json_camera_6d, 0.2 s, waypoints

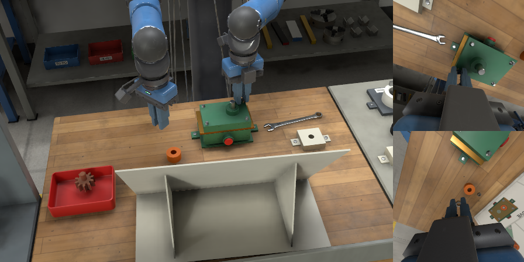R -90 -25 1079, 4 72 70, 78 41 -47, 12. L 120 -91 1158, 4 71 70, -94 27 -22, 12. Base. Camera 839, -4 -72 -70
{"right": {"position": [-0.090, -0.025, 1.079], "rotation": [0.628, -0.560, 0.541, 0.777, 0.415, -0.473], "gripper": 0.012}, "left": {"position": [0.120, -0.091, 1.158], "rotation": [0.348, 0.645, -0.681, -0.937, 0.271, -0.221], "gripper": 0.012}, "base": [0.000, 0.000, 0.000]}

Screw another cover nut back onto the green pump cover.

{"right": {"position": [-0.090, -0.024, 1.079], "rotation": [0.628, -0.561, 0.540, 0.777, 0.415, -0.473], "gripper": 0.000}, "left": {"position": [0.120, -0.090, 1.156], "rotation": [-0.142, 0.693, -0.707, -0.989, -0.069, 0.131], "gripper": 0.000}, "base": [0.000, -0.001, 0.000]}
